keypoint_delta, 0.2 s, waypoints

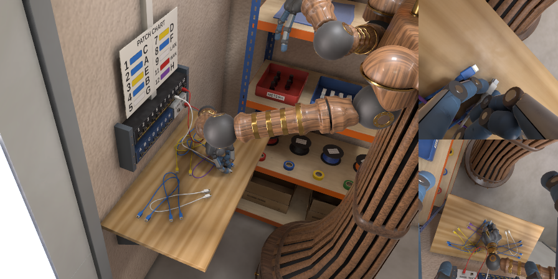R 384 662 1340, 13 97 -21, -71 -5 -70, 195, tips 0 -110 179, 109 0 179, 0 109 179, -109 0 179. L 145 1233 1209, 35 92 -16, 84 -39 -39, 0, tips 0 -21 146, 12 0 181, 0 24 105, -13 0 181. Base. Camera 1254, 3 66 75, 100 -5 0

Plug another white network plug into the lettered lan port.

R500500500t500500500i500500500m500500500r500500500 L501498500500501501500501501t500495494i495500496m500501506r508500495 B500500500
